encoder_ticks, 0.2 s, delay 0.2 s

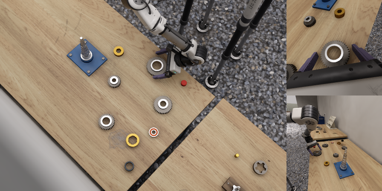R joints 27 101 -129 137 57 -102 -12, 584 15 25, 43 -58 -69, -80 -60 0, 110. Torso joints 665. Base. Camera 1119 390 1528, -24 -20 -95, -69 72 2
2352,3192,583,3603,2699,889,1915,110,665,0,0,2048

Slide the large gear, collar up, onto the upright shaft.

2349,3184,574,3597,2690,892,1916,84,665,0,0,2048
